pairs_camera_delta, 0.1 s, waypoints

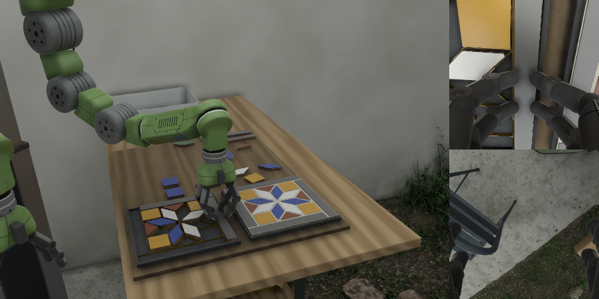R -356 232 728, 5 91 41, 49 -38 78, 126, tips 18 -74 147, 18 74 147, -18 74 147, -18 -74 147. L -16 159 1078, 5 91 41, 95 -17 27, 9, tips 19 12 145, 18 -13 145, -18 -13 145, -18 15 146. Base. Camera 630, -5 -91 -41

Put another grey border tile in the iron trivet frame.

R: position x=+0 y=+0 z=+0 | L: position x=+0 y=-1 z=+0 rotation rx=+0.1 ry=+0.0 rz=+0.1 grip=+13 thumb thumb_x=+0 thumb_y=+8 thumb_z=+2 index index_x=+0 index_y=-7 index_z=+1 middle middle_x=+0 middle_y=-7 middle_z=+1 ring ring_x=+0 ring_y=+6 ring_z=+1 | base forward=+0 left=+1 turn_left=+0.0
